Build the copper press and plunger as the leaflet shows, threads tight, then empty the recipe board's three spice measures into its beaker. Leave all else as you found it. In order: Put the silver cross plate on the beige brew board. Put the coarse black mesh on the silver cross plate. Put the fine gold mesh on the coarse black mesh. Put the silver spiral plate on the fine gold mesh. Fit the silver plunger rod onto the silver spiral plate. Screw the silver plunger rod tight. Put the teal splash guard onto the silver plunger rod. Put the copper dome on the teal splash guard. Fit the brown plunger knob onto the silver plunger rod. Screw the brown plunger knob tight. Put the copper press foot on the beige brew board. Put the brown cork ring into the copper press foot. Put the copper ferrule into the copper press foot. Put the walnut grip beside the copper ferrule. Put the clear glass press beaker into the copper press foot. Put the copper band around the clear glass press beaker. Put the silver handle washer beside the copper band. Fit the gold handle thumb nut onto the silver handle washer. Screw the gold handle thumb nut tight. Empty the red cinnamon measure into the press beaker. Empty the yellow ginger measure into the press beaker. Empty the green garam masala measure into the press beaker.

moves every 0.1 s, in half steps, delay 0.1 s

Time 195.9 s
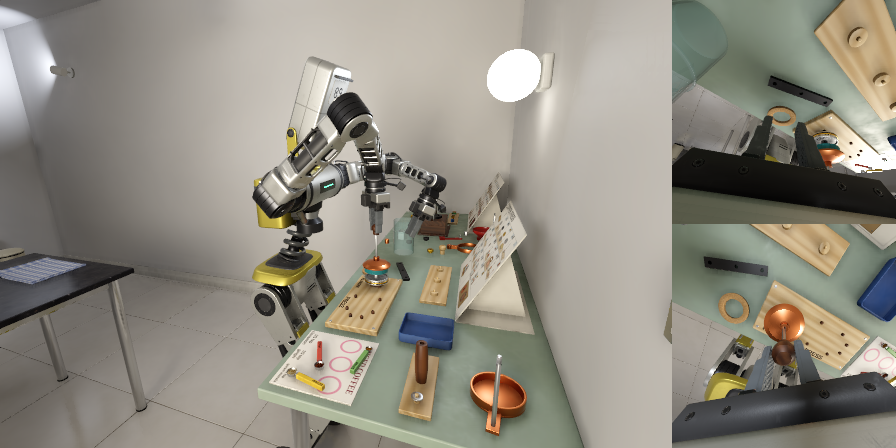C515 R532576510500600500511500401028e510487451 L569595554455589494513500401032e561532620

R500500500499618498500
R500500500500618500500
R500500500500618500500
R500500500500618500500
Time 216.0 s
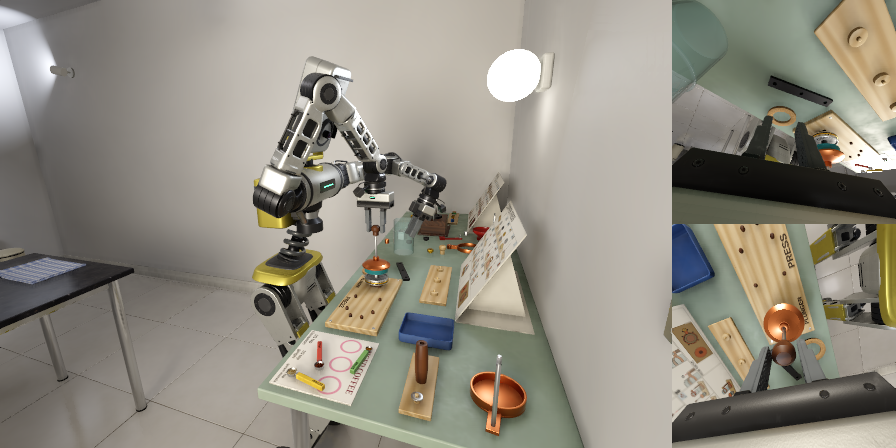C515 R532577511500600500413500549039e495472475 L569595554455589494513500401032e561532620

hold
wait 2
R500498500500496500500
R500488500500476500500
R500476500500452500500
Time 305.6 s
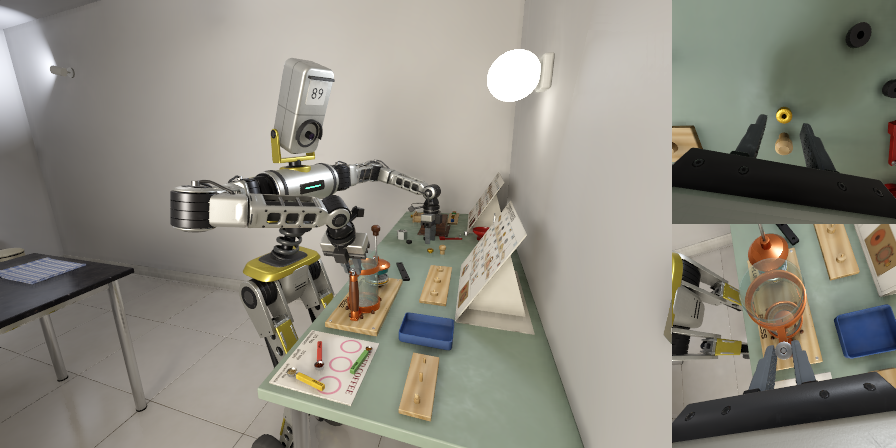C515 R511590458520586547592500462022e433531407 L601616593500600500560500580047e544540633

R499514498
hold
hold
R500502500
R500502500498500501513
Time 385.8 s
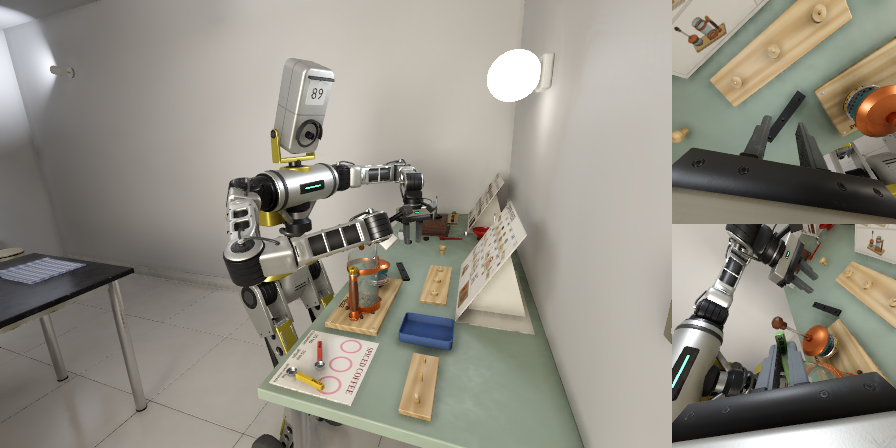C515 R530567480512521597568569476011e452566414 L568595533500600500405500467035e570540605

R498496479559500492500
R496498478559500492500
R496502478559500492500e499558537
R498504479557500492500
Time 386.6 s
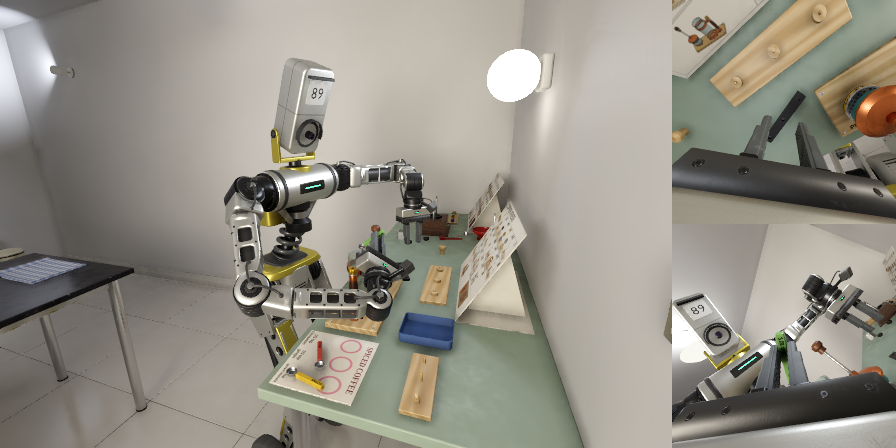C515 R529568471510443582575558531011e452589429 L568595533500600501405500467035e570540605

R501502497512500497500
R499500498
R499500498503500501500
R500500500498500501500
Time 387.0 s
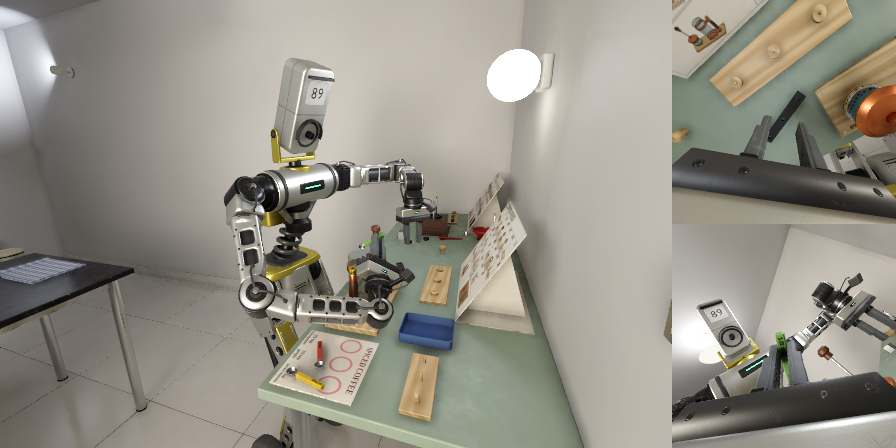C515 R529568470510437577576555535011e452591431 L568595533500600501405500467035e570540605

R501498508484500502500
R501492514463500504500
R502490523436500508500
R504494531416500511500
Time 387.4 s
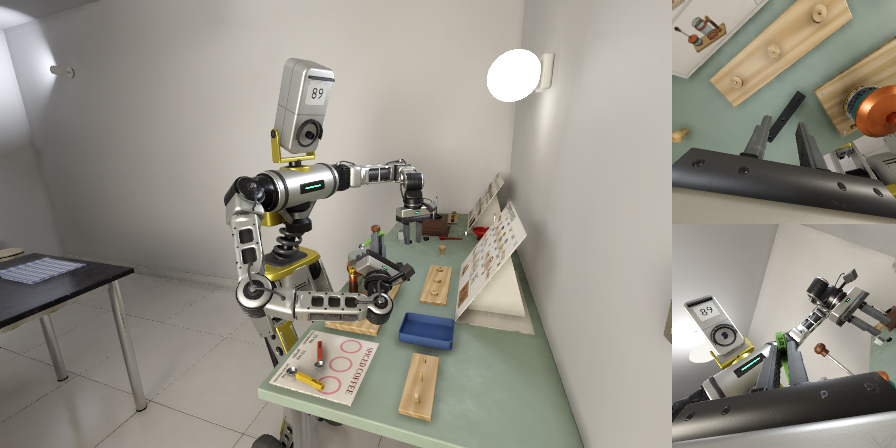C515 R529567472511453587575562525011e451584424 L568595533500600501405500467035e570540605

R505500539403500515500
R505506541396500515500
R506514536392500515500
R504522533391500513500
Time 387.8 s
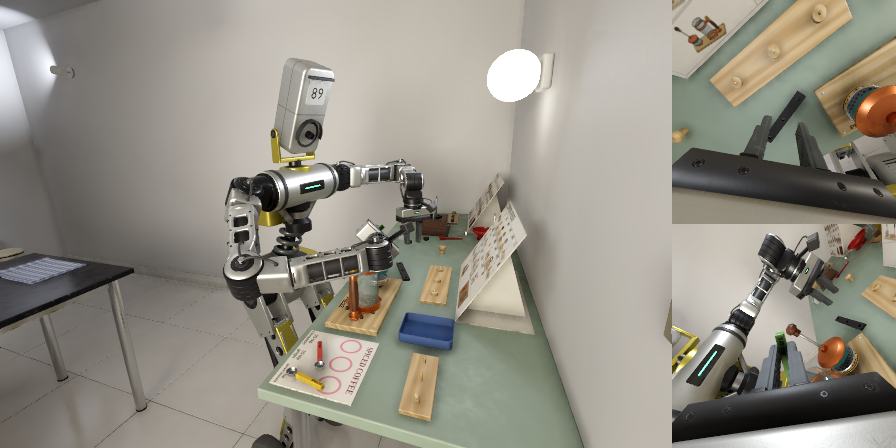C515 R530567480511523597568569475011e455560413 L568595533500600501405500467035e570540605

R505528528393500512500e571364496
R504532522394502514500e593366523
R504534516396502513500e603374550
R502534510402502513500
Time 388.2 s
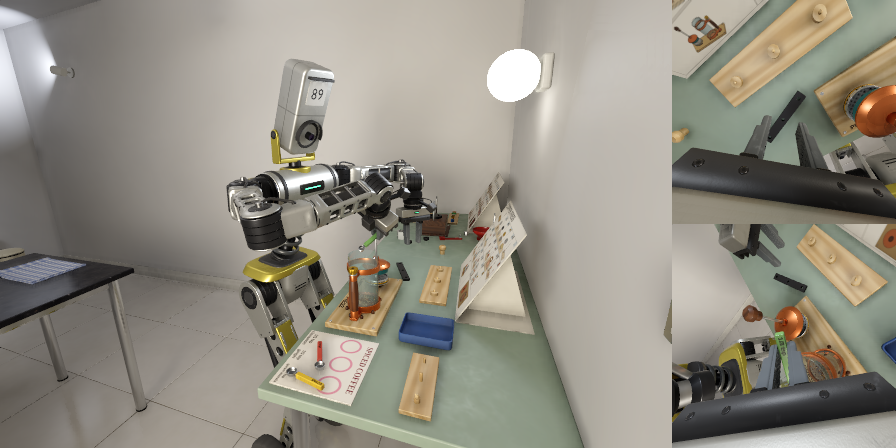C515 R531574486506586551563537431011e473532417 L568595533500600501405500467035e570540605

R501528502422502509500
R501518497445500507500
R499510496471500503500
hold
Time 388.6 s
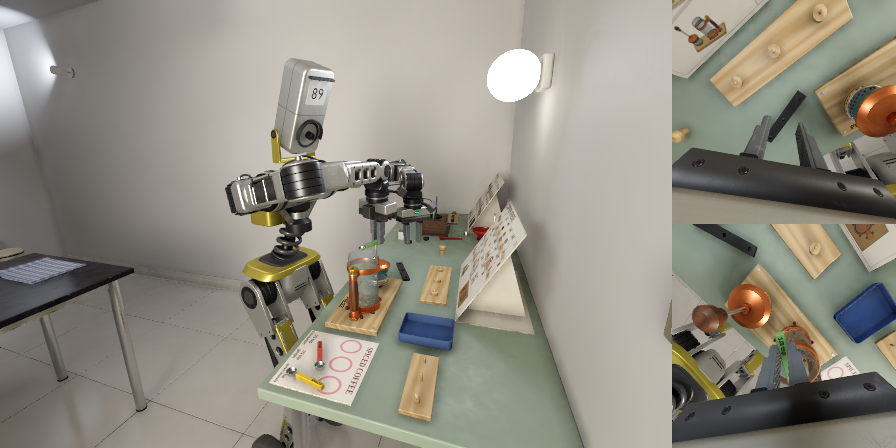C515 R531579487500600501561501421011e487520429 L568595533500600501405500467035e570540605

R500500500
hold
hold
hold
R492490473501522502500
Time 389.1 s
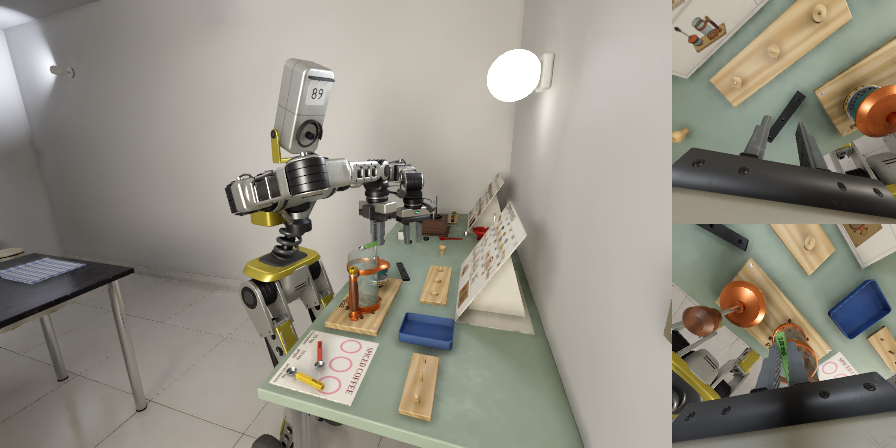C515 R531579487500600500561500421011e487520429 L568595533500600500405500467035e570540605

R482482445501546502500
R475474420500564500500
R471472406500574500500
R470476398498580501500
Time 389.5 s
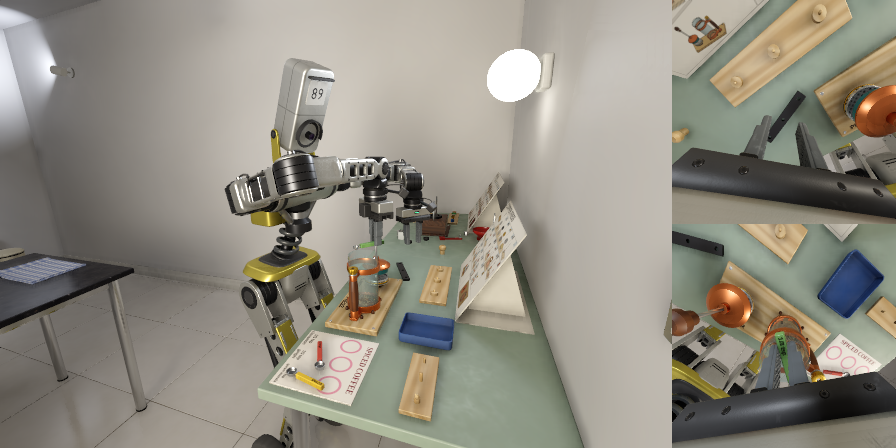C515 R527575474500600500529500404011e474518421 L568595533500600500405500467035e570540605

R468484397499580503500e418490461
R468492397501580502500e418494468
R470498396500582500500
R471512404498582501500
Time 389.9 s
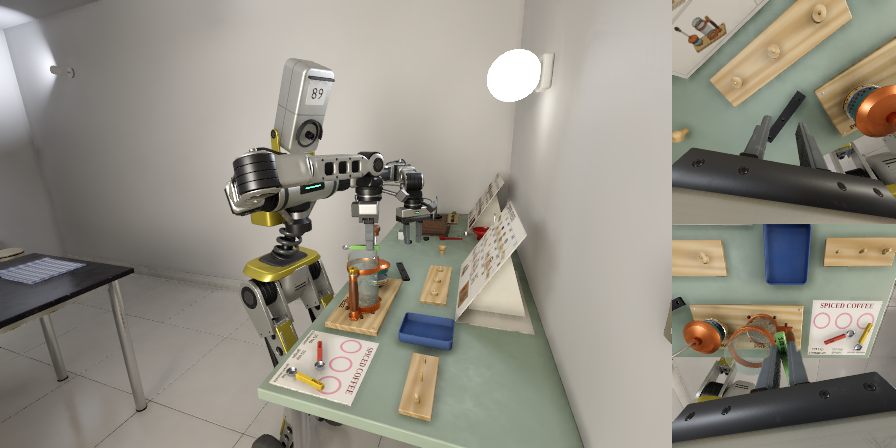C515 R520572452500600501469501405011e457517413 L568596533500600500405500467035e570540605

R474528413498580501500
R476548423499580503500
R479562431499580503500
R482576438500580500500
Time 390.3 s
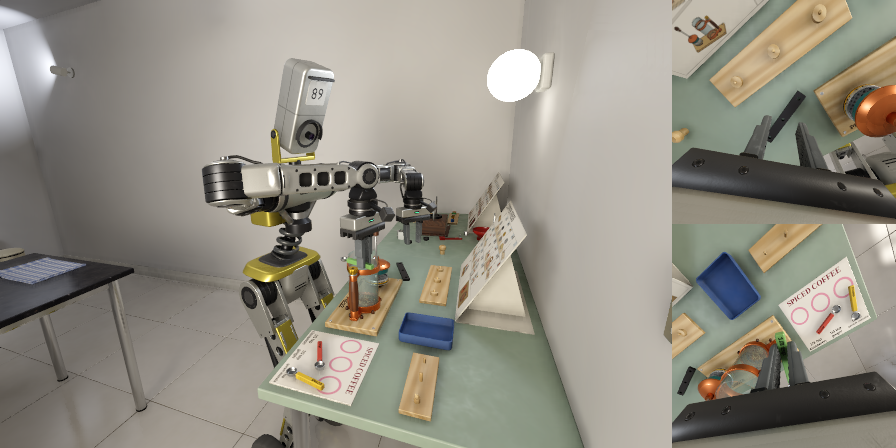C515 R515580433499600501421500439011e446522409 L568595533500600500405500467035e570540605

R483586446499580498500e473528491
R485592450498580501500
R486596454498580501500
R486598454500582500500
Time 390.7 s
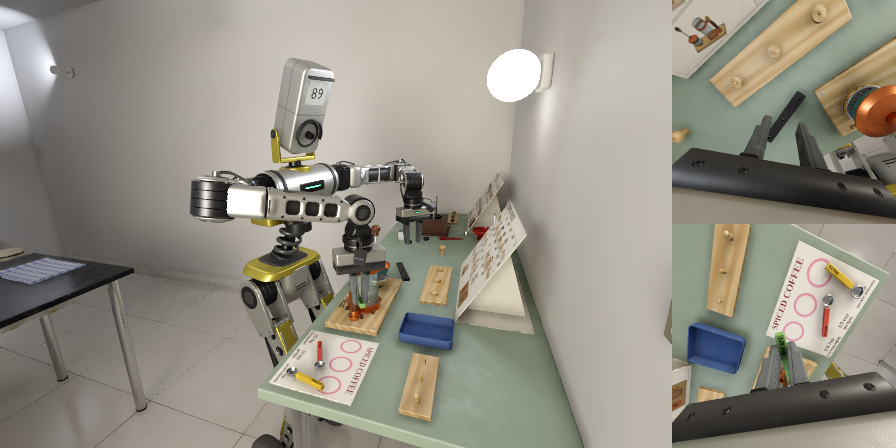C515 R512598422499600501400499494011e443529408 L568595533500600500405500467035e570540605

R484596455500578500500
R488588464500564500500
R492578475497546499500
R497558486497526499500
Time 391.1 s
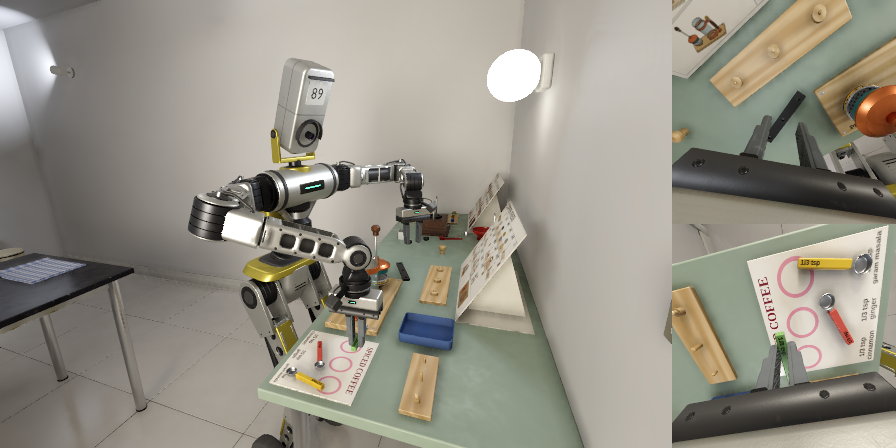C515 R509618413499600501411499545011e442538407 L568595533500600500405500467035e570540605

R498538494
R500524500500502500500
R500514500
R500508500
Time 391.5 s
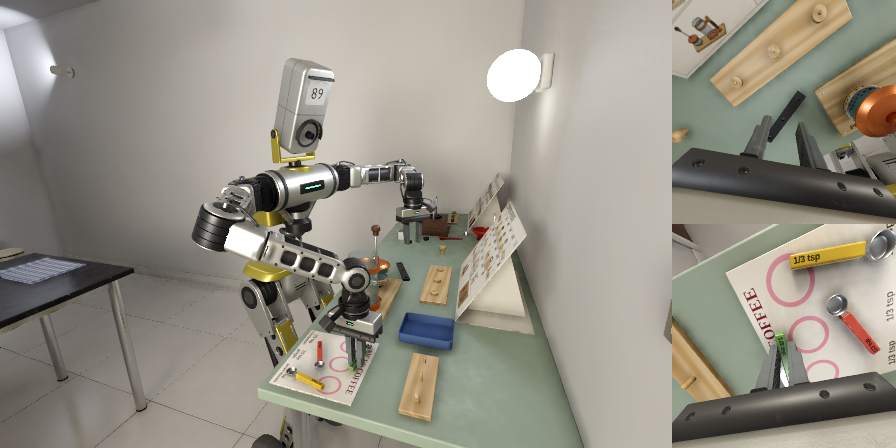C515 R509626412500600500415500552011e444540407 L568595533500600500405500467035e570540605

hold
hold
R500502500500498500515
hold
hold
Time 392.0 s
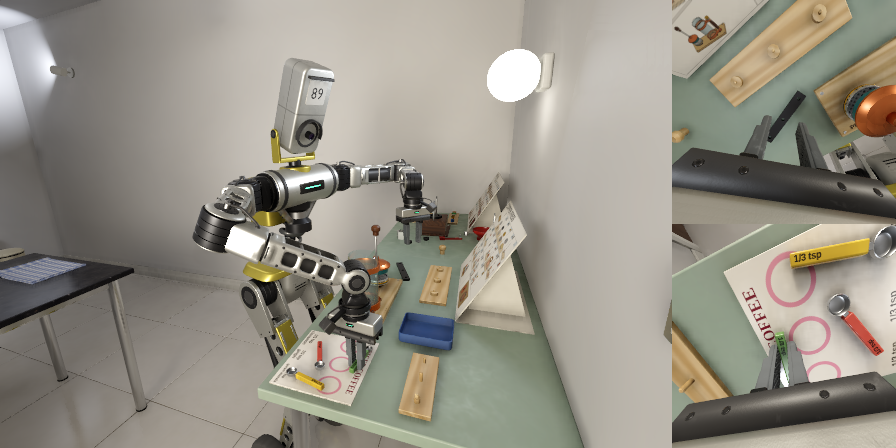C515 R509627412500600500414500552026e444541407 L568595533500600500405500467035e570540605

hold
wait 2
R500492500
R500480500
R500456500e491474499 Le500502500
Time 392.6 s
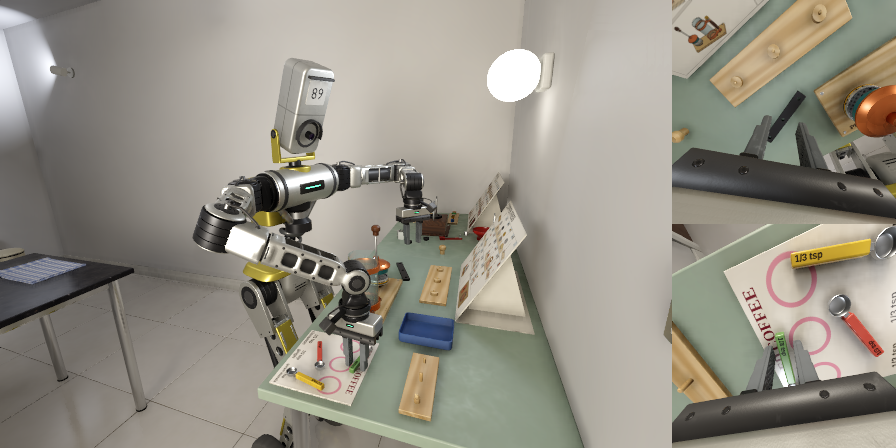C515 R509626412500600500414500551026e443540407 L568595533500600501405500467035e570540605

R500428500
R500406500
R500400500
R500406500
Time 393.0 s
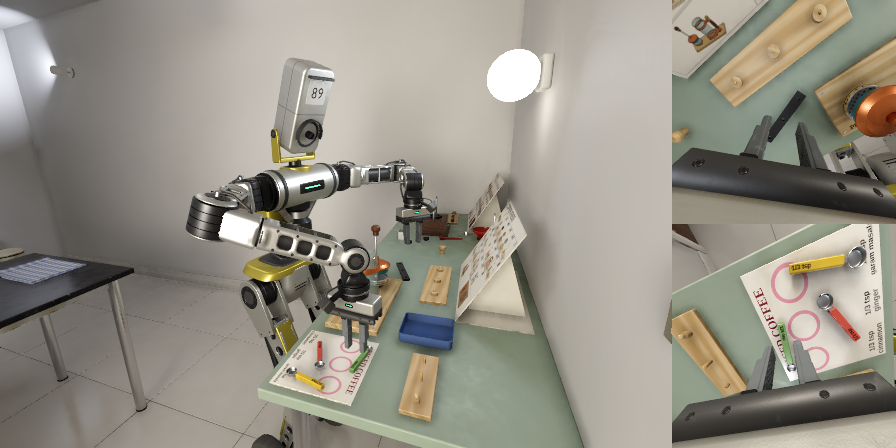C515 R509610412500600500414500551026e439532407 L568595533500600501405500467035e570540605

R500420500
R500440500
R500458500
R500476500
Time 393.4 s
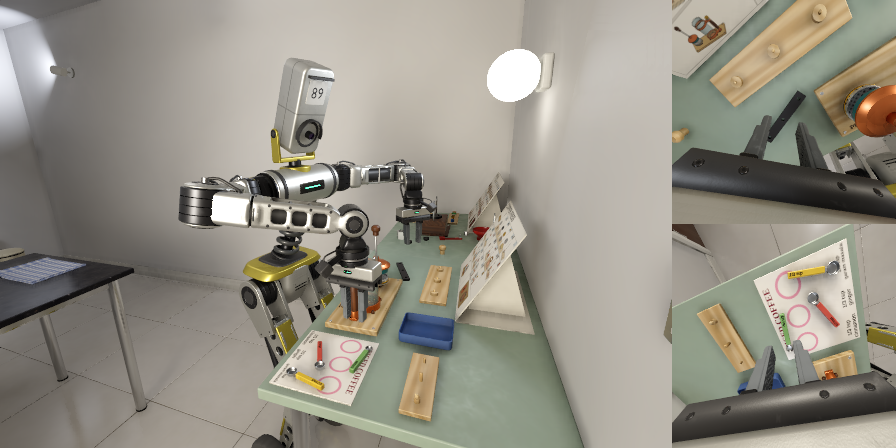C515 R508594412500600500414500551026e437528408 L568595533500600501405500467035e570540605

hold
hold
hold
hold
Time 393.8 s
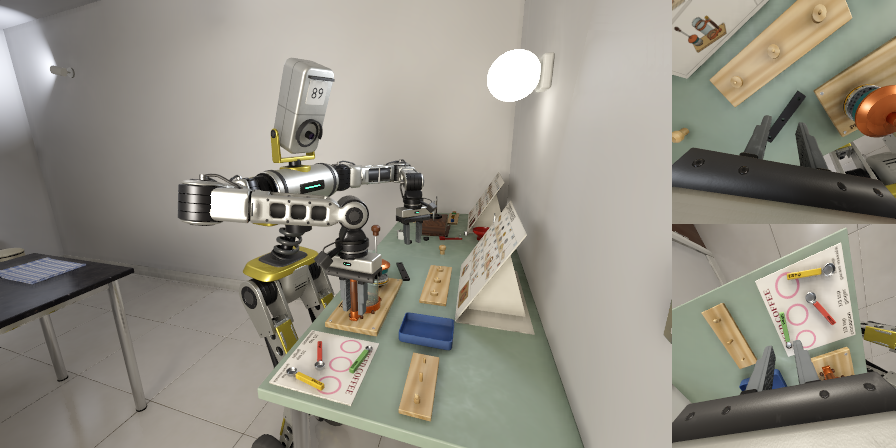C515 R508592412500600500414500551026e437527408 L568595533500600501405500467035e570540605

hold
hold
hold
hold
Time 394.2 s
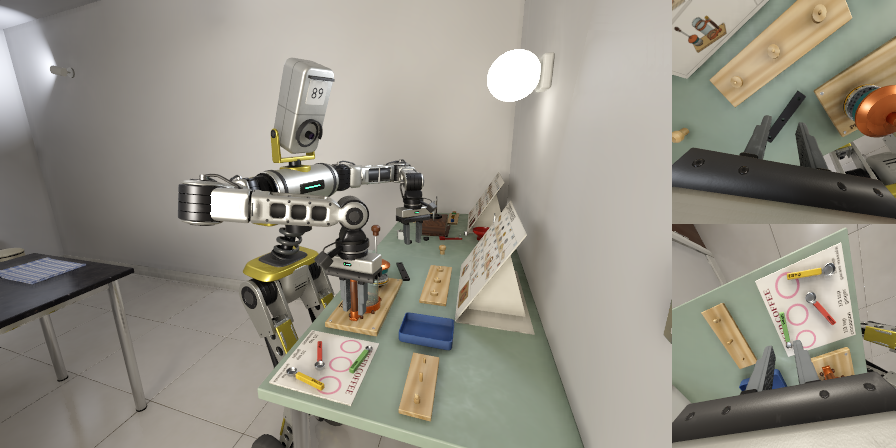C515 R508592412500600500414500551026e437527408 L568595533500600500405500467035e570540605

hold
hold
hold
hold
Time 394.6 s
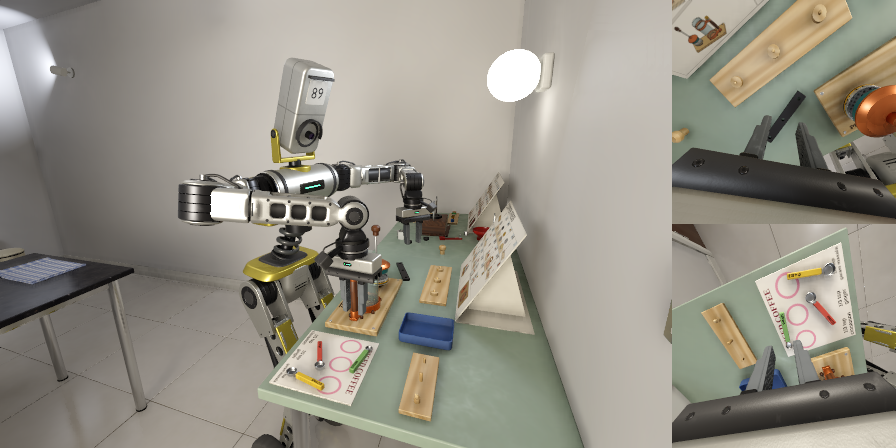C515 R508592412500600500414500551026e437527408 L568595533500600500405500467035e570540605

done
